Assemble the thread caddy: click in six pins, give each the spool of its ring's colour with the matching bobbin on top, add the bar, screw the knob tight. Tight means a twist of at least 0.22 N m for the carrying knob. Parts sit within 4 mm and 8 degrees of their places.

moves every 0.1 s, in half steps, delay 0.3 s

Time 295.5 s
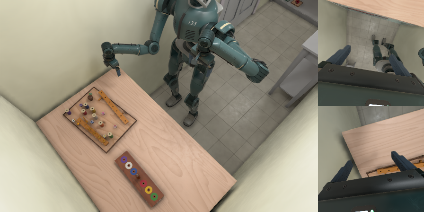C563 R421819480499600500569500427110e486791506 L552741428499600500431499573110e617721408

B527521560
B531524567
B534526573
B535527577
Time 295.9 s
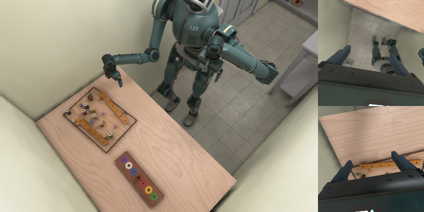C563 R427819451500600500578500437110e488791484 L563741417499600500422499563110e632721406

B536528580
B536529581
B536529581
B535528579
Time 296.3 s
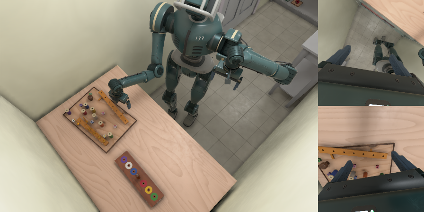C563 R445819406500600500590500456110e498791451 L585741403499600500410499544110e655721407

B534527576
B532525571
B529522564
B526519557
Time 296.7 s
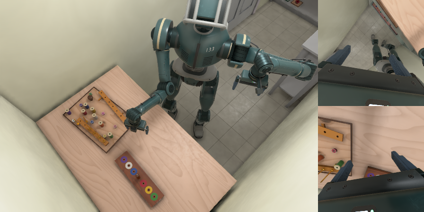C563 R475819364500600500598500478110e516791419 L612741393499600500402499522110e679721415

B522517549
B518513539
B514510529
B509506519
